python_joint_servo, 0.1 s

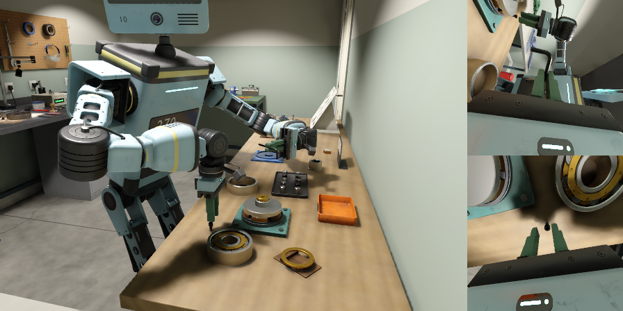R joints 91 49 -88 121 -106 86 56, 392 -200 52, 1 0 -100, 28 -96 0, 26. L joints 59 43 -49 91 -34 77 3, 418 118 175, -36 -93 0, 1 0 100, 6. Torso joints 469. Base. Camera 850 -875 478, -48 83 -30, 86 50 0
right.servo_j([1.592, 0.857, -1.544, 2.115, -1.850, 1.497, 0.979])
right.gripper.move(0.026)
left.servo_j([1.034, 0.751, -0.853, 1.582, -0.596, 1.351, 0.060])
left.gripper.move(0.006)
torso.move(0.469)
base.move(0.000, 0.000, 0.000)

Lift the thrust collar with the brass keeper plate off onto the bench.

right.servo_j([1.642, 0.772, -1.511, 2.051, -1.786, 1.549, 0.960])
right.gripper.move(0.064)
left.servo_j([1.033, 0.751, -0.853, 1.580, -0.596, 1.353, 0.059])
left.gripper.move(0.000)
